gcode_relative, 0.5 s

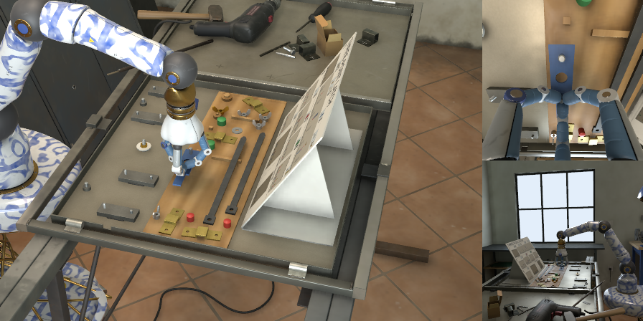R 546 -47 938, 1 0 -100, 89 -46 1, 3, tips 0 -11 131, 7 5 130, -8 5 130. Base. Camera 1014 -1362 2024, -20 77 -61, 97 26 1

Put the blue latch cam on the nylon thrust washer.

G91 G1 X-82.2 Y44.9 Z9.2 A-0.1 B-0.4 C-47.4 S0.0
